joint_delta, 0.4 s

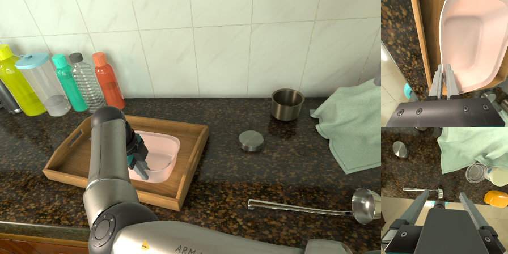R joints 110 16 -95 72 -72 97 -124, 462 -26 314, 0 0 -100, 0 -100 0, 80. L joints 29 66 -17 58 72 -83 -120, 384 550 70, 18 -7 -98, 97 -12 18, 7. Torso joints 301. Camera -19 311 609, 73 17 -66, 14 -99 -10

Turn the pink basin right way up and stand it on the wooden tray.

R500500500499500500500500 L501493496490494507494499
